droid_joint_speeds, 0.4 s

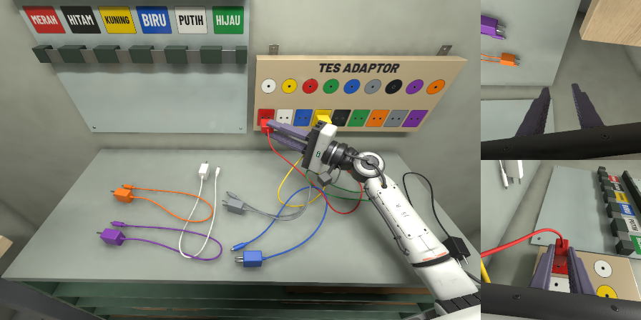R joints 7 31 3 100 -82 37 -151, 603 -245 159, 81 59 0, 0 0 100, 23. L joints 84 90 -73 132 -115 67 -130, 484 370 214, 70 2 -71, -4 100 0, 40. Torso joints 376. Base. Head -16 43. Camera 150 -23 500, 70 -20 -68, -28 -96 0

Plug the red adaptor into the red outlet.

[0.13, -0.01, -0.03, -0.15, 0.03, 0.04, -0.05, 1.00, 0.00, -0.01, 0.00, -0.01, 0.00, 0.00, 0.00, 0.68, 0.000, 0.000, 0.000, 0.000, 0.00, 0.00]
